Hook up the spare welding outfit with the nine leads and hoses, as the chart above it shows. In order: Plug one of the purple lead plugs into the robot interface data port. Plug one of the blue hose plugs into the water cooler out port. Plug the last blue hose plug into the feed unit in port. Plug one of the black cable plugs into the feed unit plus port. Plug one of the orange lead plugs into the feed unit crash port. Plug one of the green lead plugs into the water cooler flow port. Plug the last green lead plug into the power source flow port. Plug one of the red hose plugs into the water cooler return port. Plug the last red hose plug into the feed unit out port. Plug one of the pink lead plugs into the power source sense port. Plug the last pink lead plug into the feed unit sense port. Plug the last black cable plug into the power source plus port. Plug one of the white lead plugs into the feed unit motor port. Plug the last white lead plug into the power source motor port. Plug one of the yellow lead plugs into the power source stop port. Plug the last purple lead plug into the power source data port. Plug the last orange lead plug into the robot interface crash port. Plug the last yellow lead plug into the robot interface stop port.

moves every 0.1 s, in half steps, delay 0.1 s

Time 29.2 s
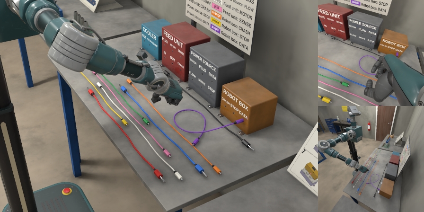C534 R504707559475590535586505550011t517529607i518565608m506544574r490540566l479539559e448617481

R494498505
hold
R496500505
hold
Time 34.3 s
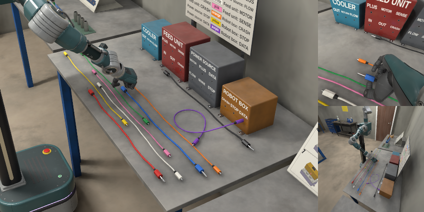C534 R462738634473590533587508549016t517525607i517569608m506544574r490540566l479539559e413637562

hold
R501512503
R505524504503498499500
R505530506
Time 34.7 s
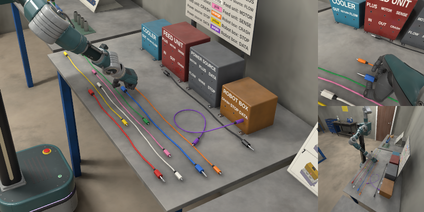C534 R463740634473590534586507550016t517525607i517569608m506544574r490540566l479539559e413640563

R499528502
R497520503
R497514503
hold
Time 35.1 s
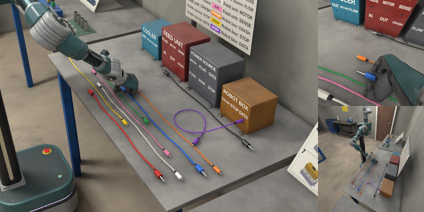C534 R464745634473590534586507550016t517525607i517569608m506544574r490540566l479539559e413644564

R497502501
hold
R497498501
hold
Rt500503500i500497500
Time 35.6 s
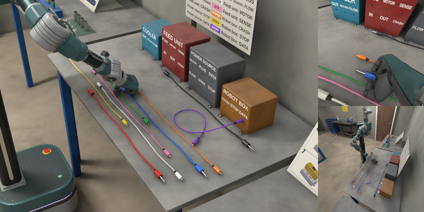C534 R464746634473590534586507550016t517525607i517569608m506544574r490540566l479539559e412645564

Rt501505500i501495500
Ri501495500
Ri501495500
Ri500495500
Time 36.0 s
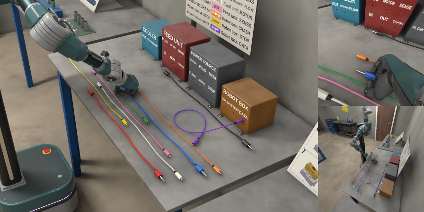C534 R464746634473590534586507550009t518530607i518564608m506544574r490540566l479539559e412645564

Rt500501500i500495500
Rt500502500i501495500
Rt500501500i500499500
Rt501508496i502492495m500500499r500500499l500500499
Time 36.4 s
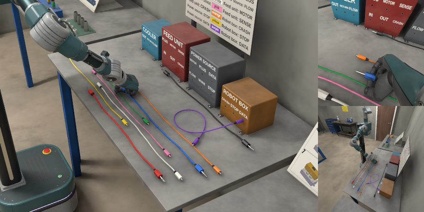C534 R464746634473590534586507550006t518530607i518560609m506544574r490540566l479539559e412645564

Rt502517490i503484489m500500497r500500497l500500497
Rt503523485i505478484
Rt503522487i504479486m500500497r500500497l501501497
Rt503523486i505477485m500500497r500500497l501501498
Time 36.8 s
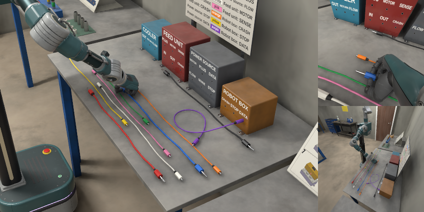C534 R464746634473590534586507550004t518533606i518559607m506544571r490540563l479540556e412645564

Rm500500497l501501498
Ri505477484m500500497r500500497l500500498
Rt502523485m500500497l500500498
Rm500500497r500501497l500500498
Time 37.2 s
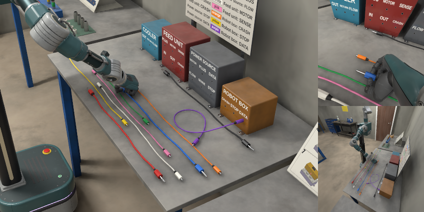C534 R464746634473590534586507550003t518533606i518559608m506544567r490540559l479540554e412645564

hold
Ri505477483m500500497r500501498l500501498
Re490510497
R497488503
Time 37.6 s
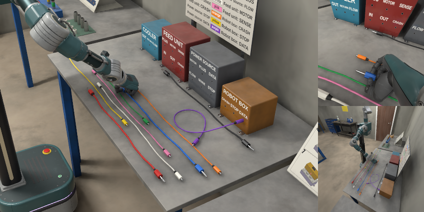C534 R464746634473590534586506550003t518533606i518560608m507544564r490541557l478541552e412646564

R497478503m500501499r500501499l500501499
R498474508498502499500
R491480516497506501500
R489484522499508502500r500502499
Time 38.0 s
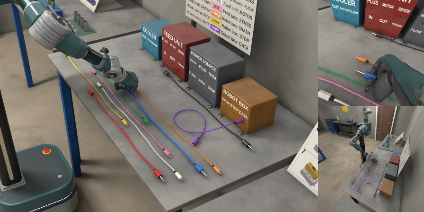C534 R463742635474590534587507548004t518533606i518560608m506545563r490542556l478542551e413641563

R489484522500508500500
R487484521498506499500
R487484521498506499500e510484503
R482488524499508502500e504494501
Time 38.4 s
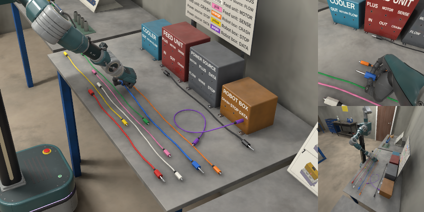C534 R462739639475590535589508545004t518533606i518560608m506545563r490544555l478542551e415639563

R481490528499512502500e494508498
R478494529499514502500
R482494530500514500500
R483494528500512500500
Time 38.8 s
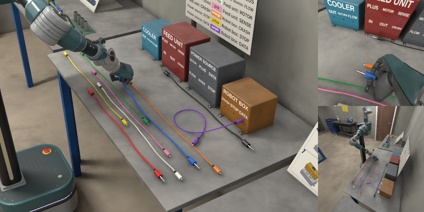C534 R459737644476590537592509537004t518533606i518559608m506545563r490544555l478542551e414640563

R483494528500512500500
R485494527499514502500
R478494537499520502500
R466492563497530503500
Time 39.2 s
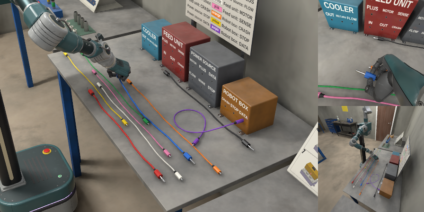C534 R455736651480590539596511526004t518533606i518559608m506545563r490544555l478542551e411646563

R456490580497540503500
R455488584499546504500
R455490582499546504500e477598552
R458490581498546506500e479600567
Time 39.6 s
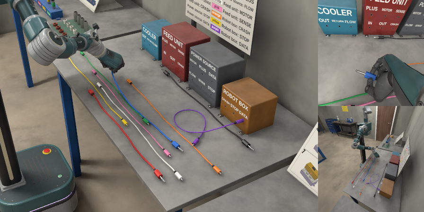C534 R448734666488590543599514499004t518533606i518559608m506545563r490544555l478542551e407661568

R464490581500546506500e478600583
R472492583501546504500e478596598
R481492586501546504500
R493492590500544506500
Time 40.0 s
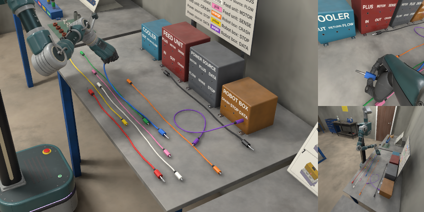C534 R442732686501589546590519462004t518533606i518560608m506545563r490544555l478542551e401687592

R508492588501544504500
R525492586501544504500
R541492584501546504500e509522633
R553494584503546503500e517506631
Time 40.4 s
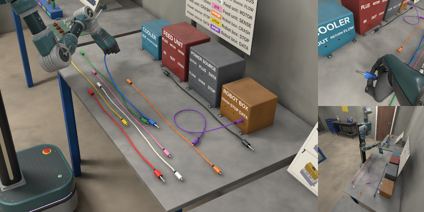C534 R449731704512588545572523435004t517533607i518560608m506545563r490544555l478542551e401696620

R561498580503544503500e517494627
R563508574503540503500e517484619
R553516559502530501500
R539522535500516500500
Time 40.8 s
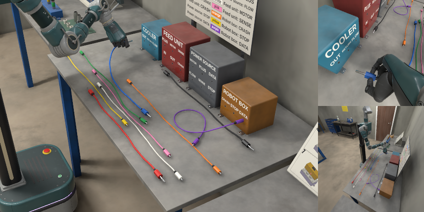C534 R461732718522588542552526419004t517533607i518559608m506545563r490544555l478542551e404695640

R522522515
hold
hold
hold
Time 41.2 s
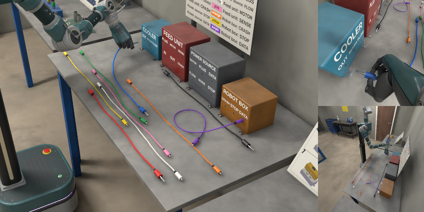C534 R466735721524588541548526416004t517533607i518559608m506545563r490544555l478542551e405692648

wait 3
R498500499
hold
R498500499
hold
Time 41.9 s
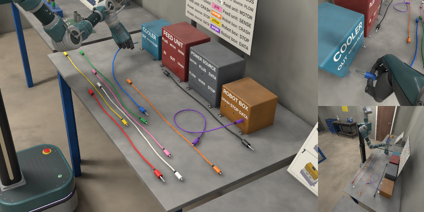C534 R466735721524588541549526417004t517533607i518559608m506545563r490544555l478542551e405692648

hold
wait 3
R510498507501504503500
R523496514501506503500
R524496516499506504500
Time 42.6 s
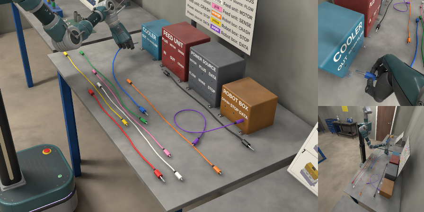C534 R467736722523588541547527416004t517533607i518559608m506545563r490544555l478542551e406692649

R519496514499504504500t504522485i505477482
R510496509
R501496503500502500500
hold
